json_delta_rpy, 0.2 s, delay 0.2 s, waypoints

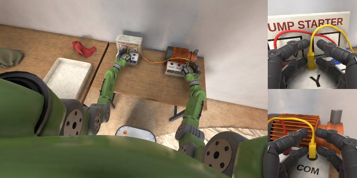R 685 -270 111, 97 24 0, 24 -97 4, 10, tips 19 -14 146, 18 12 146, -18 15 146, -18 -15 146. L 712 206 103, 97 -24 4, -24 -97 -8, 11, tips 18 14 146, 18 -13 146, -18 -16 146, -18 15 146. Base. Camera 101 14 761, 41 9 -91, 22 -98 0

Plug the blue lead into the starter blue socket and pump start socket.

{"right": {"position": {"x": -27.1, "y": -16.4, "z": 10.0}, "rotation": {"roll": 0.3, "pitch": 0.3, "yaw": 0.2}, "grip": 0.21, "thumb": {"thumb_x": 0.2, "thumb_y": -7.3, "thumb_z": 0.4}, "index": {"index_x": 0.0, "index_y": 7.1, "index_z": 1.2}, "middle": {"middle_x": 0.0, "middle_y": 5.2, "middle_z": 0.4}, "ring": {"ring_x": 0.0, "ring_y": -4.9, "ring_z": 0.4}}, "left": {"position": {"x": -33.7, "y": 12.9, "z": 10.0}, "grip": 0.20, "thumb": {"thumb_x": 0.0, "thumb_y": 6.7, "thumb_z": 0.1}, "index": {"index_x": 0.0, "index_y": -8.1, "index_z": 1.0}, "middle": {"middle_x": 0.0, "middle_y": -5.1, "middle_z": 0.5}, "ring": {"ring_x": 0.0, "ring_y": 6.0, "ring_z": 0.4}}, "base": {"forward": 0.4, "left": 0.0, "turn_left": 0.0}}
